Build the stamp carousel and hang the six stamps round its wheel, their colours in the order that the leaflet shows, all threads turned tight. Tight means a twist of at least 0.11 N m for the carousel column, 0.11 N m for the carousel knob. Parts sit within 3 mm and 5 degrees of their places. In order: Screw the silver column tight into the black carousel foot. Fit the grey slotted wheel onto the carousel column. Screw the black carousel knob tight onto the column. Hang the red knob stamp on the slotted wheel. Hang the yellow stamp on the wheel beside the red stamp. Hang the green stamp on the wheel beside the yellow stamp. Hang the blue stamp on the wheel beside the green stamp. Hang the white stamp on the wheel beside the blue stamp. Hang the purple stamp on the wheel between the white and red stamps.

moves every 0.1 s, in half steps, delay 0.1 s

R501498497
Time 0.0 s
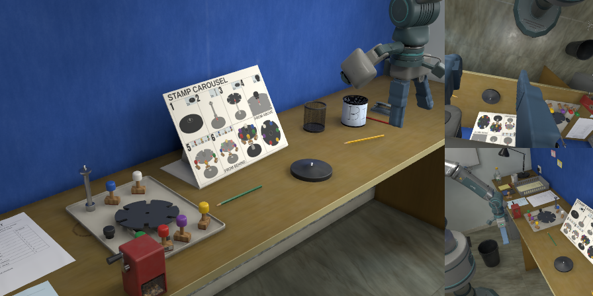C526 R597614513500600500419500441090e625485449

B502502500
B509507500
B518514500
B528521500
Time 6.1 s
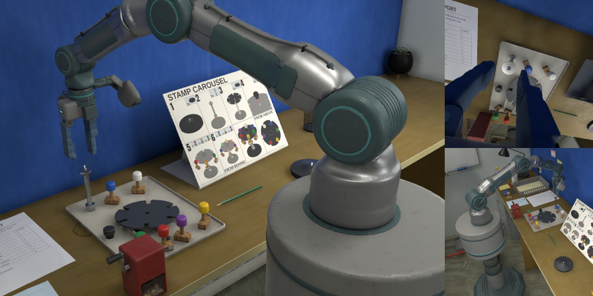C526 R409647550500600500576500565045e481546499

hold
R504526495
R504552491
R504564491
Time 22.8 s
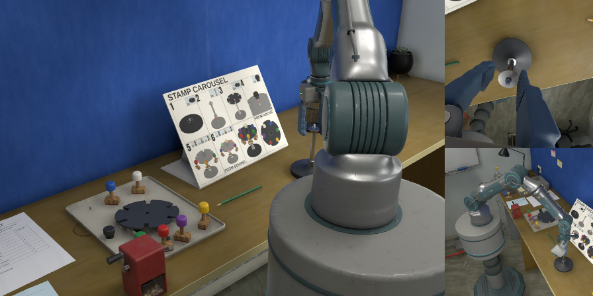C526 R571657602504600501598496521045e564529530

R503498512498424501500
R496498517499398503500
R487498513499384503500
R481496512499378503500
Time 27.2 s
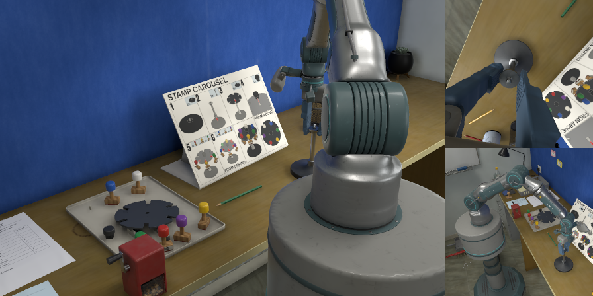C526 R563658603499600499425499566030e562531531

R517496508500622496500
R518496505500622496500
R519496500500622496500
R519496497500622496500
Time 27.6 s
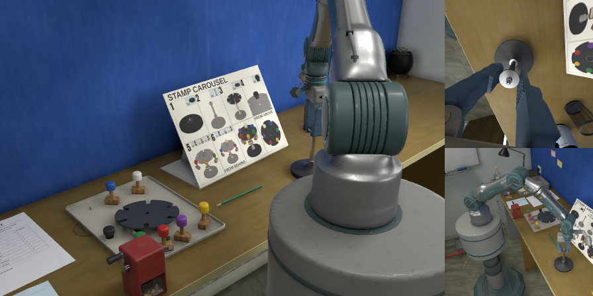C526 R566658605499600500500500600030e563532532

R517496494499622498500
R517496489499622498500
R513496487499620498500
R512496485499614498500
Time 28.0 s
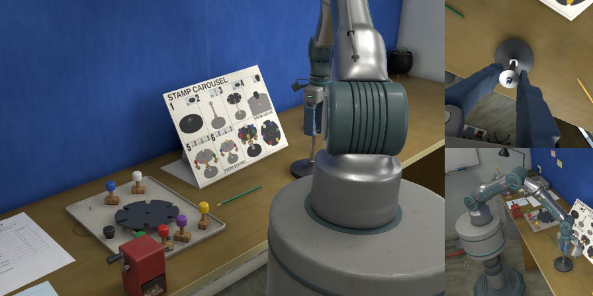C526 R569658603499600501575500567030e565531531

R508496486499596498500
R504496488499572498500
R502496492499544498500
R501496494499520498500
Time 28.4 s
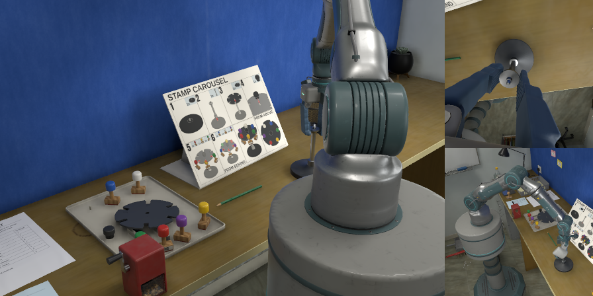C526 R570658601499600501598500520030e566529530

hold
hold
R501496497500500500514
hold
hold
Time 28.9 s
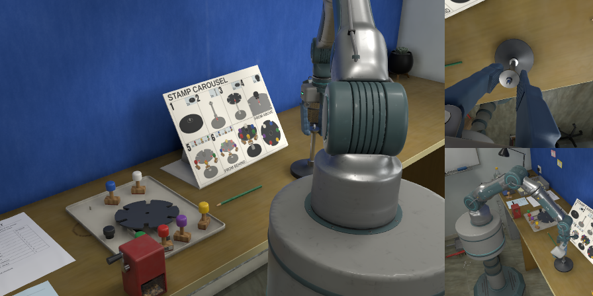C526 R571658601499600500598501517031e566529530

hold
R501498497500494500500
R503498505500470500500
R506496510500440500500
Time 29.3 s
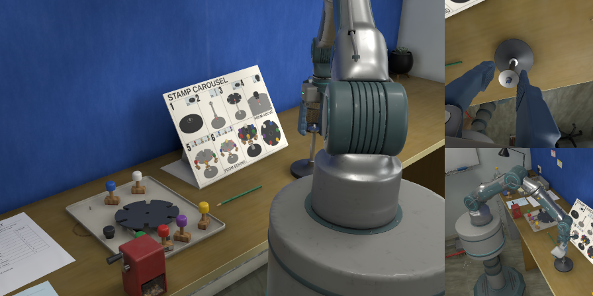C526 R571658601500600500598500520045e566530531

R500496514500410500500
R490496514500390500500
R482496513500380500500
R480496510501378502500
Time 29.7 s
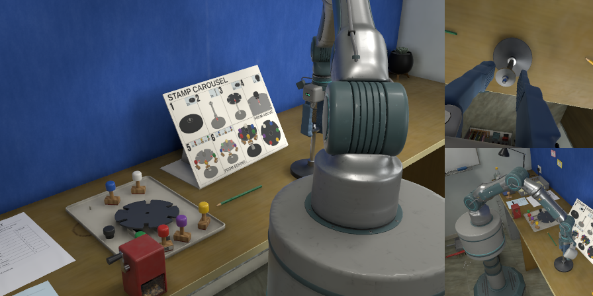C526 R570658605500600500566500575045e565532532

R479498504501378502500
R477498500501380502500
R475496494501380502500
R478496491501380502500
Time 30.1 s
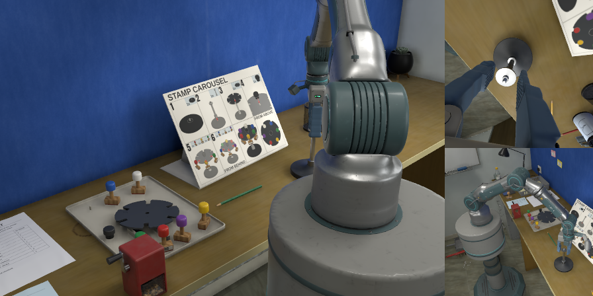C526 R566658606500600500487501599045e562533532

R482496486501378502500
R482496483500378500500
R486496478498378501500
R490498476498380501500
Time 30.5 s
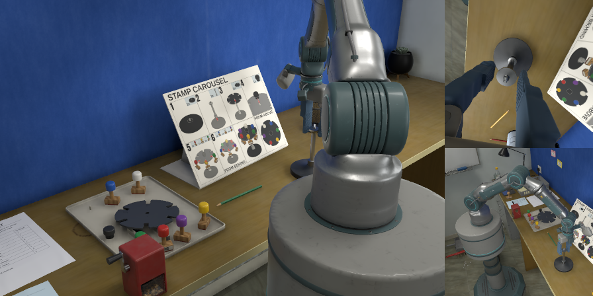C526 R562658604501600500417501556045e560530531

R496498474499380503500
R498496475499380503500
R506496475498378501500
R508496476500378500500
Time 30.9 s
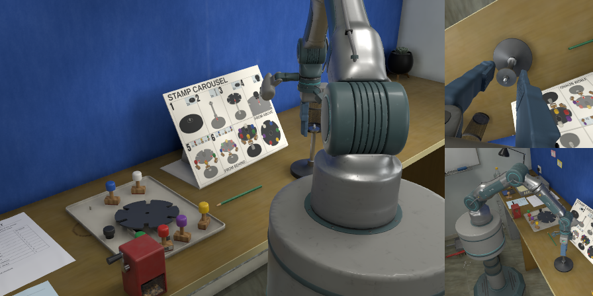C526 R561658599500600500403500475045e560527529

R513496480500380500500
R516496480498380501500
R519498486498384501500
R520498490498394501500
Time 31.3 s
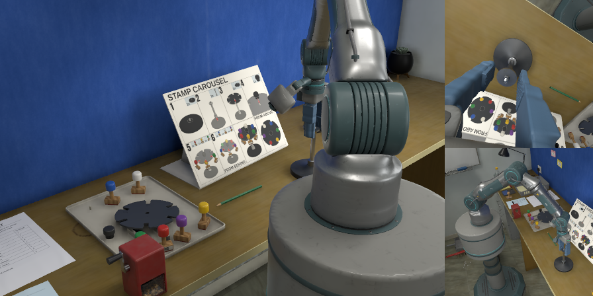C526 R564657596500600500454500411045e562525528

R514498500500418500500
R510496508500442500500
R504498507500470500500
R503498501499490498460
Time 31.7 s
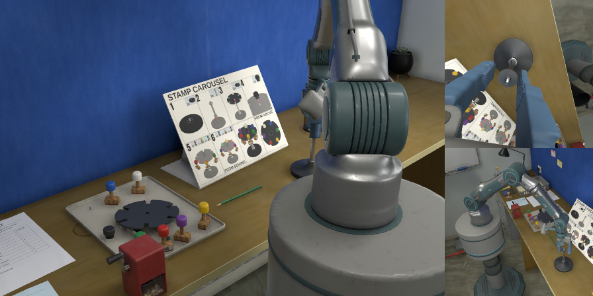C526 R567658596499600500506500400045e564526528

R500496500502500499460
R499496498502502499460
R499496498500502500467
R497496499500506500500
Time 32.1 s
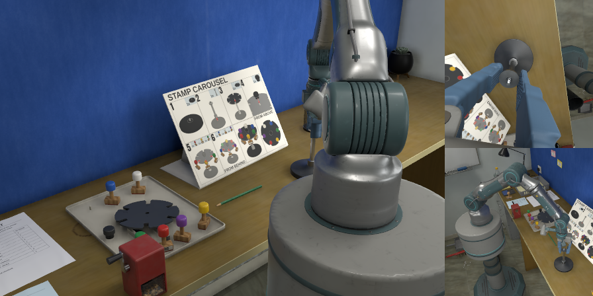C526 R567658596500600500507500400031e563526529

R494496499500530500500
R490496499502560499500
R487496501502592499500
R484496505502610499500
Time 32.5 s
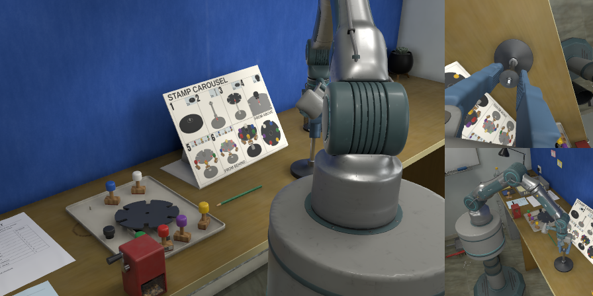C526 R566658596500600500480500402030e562526529

R486496509502620499500
R489496512503622501500
R491496515504622500500
R493496516503620498500
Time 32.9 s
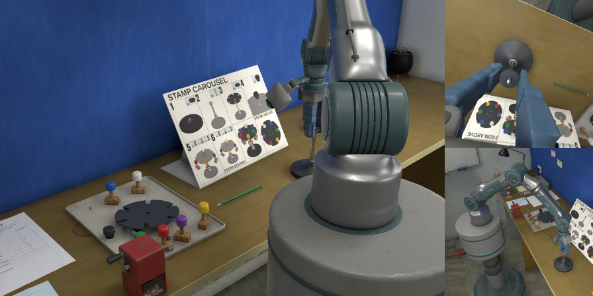C526 R563658598500600499414499449030e561528530

R499498517503620498500
R502498518502622496500
R506498517502622496500
R510498515502622496500
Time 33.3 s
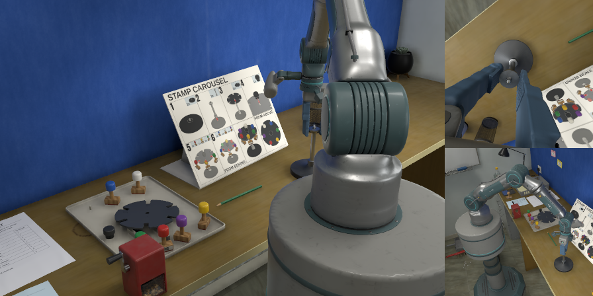C526 R562658602499600499405499530031e561530531

R513496513502620496500
R515496509501620494500
R518496505500620496500
R518496503500622496500
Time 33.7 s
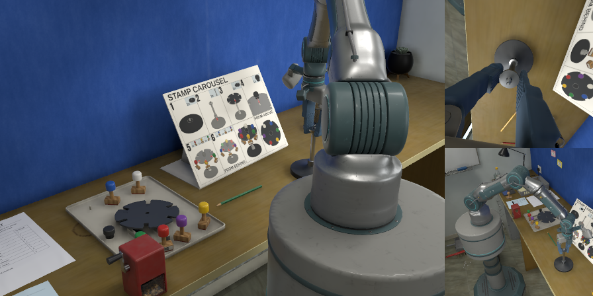C526 R564658604499600500459500591031e563531532

R521496499499622498500
R520496494499622498500
R518496491499620498500
R516496488499620498500
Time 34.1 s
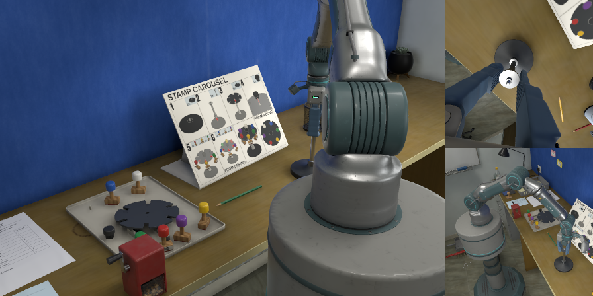C526 R568658604499600501542500591030e565531531

R512496485499616498500
R509496485499606498500
R506496487497582499500
R504496488497558499500
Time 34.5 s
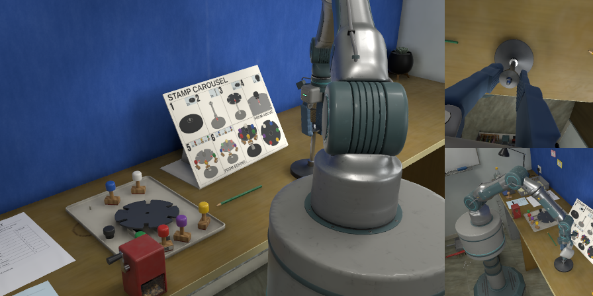C526 R570658602499600501593500536030e566530531

R502496492499530498500
hold
hold
hold
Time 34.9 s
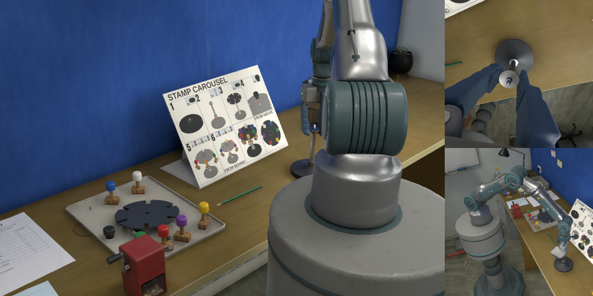C526 R570658601500600500598500518030e566529530

R501496497500500500514
hold
hold
hold
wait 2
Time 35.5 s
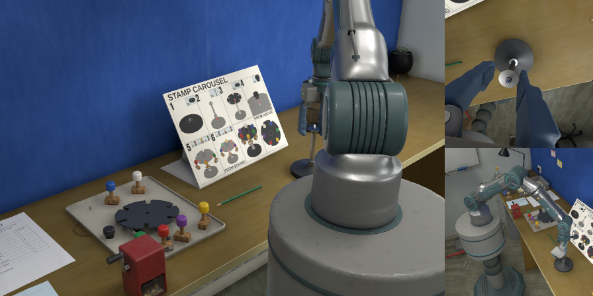C526 R571658601500600500598500517045e566530530

R500498500500484500500
R504496507500456500500
R504496514500422500500
R496496517500398500500
